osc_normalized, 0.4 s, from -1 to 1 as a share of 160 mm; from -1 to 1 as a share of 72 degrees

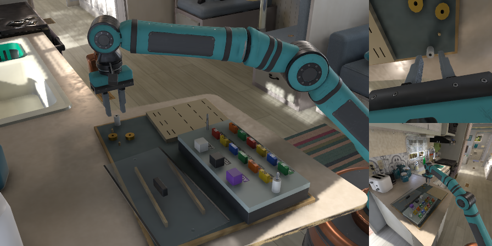R 764 -631 61, 0 0 -100, 95 -32 0, 32. Camera 1342 208 608, -61 -60 -51, -69 73 -3

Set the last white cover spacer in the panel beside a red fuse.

[0.000, 0.003, -0.094, 0.000, 0.000, 0.000, 0.42]
